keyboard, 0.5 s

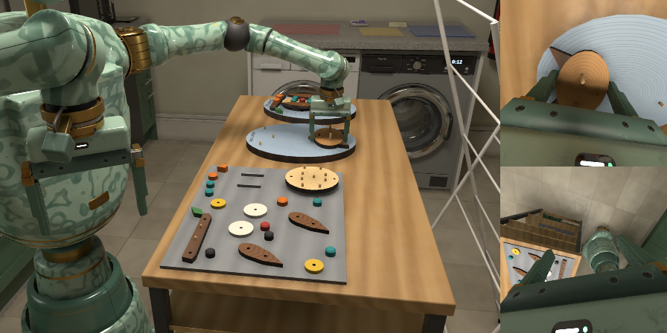R -207 326 513, 0 100 0, -94 0 -35, 110. L 222 556 1275, 0 100 -1, -99 0 14, 86. Base. Camera 594, -1 45 89, 100 2 0

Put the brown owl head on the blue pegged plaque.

L> z15
